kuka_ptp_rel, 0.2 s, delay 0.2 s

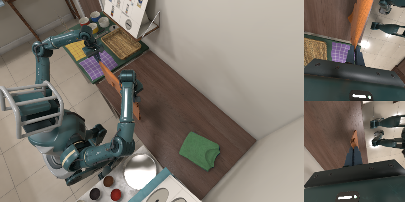R joints 135 34 -105 80 -55 108 -41, 448 -190 324, -1 0 -100, -100 4 1, 3. L joints 138 31 -113 76 -52 105 -50, 464 196 325, -1 0 -100, -100 3 1, 5. Torso joints 251. Base. Camera 246 -623 1143, 28 39 -88, 74 -67 -5

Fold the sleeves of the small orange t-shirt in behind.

R: PTP_REL {A1 1.35, A2 -1.09, A3 -0.64, A4 -1.97, A5 1.12, A6 1.12, A7 -0.82}
R: GRIP(0.0)
L: PTP_REL {A1 0.57, A2 -0.70, A3 0.40, A4 -1.90, A5 0.32, A6 1.58, A7 -0.60}
L: GRIP(6.7)
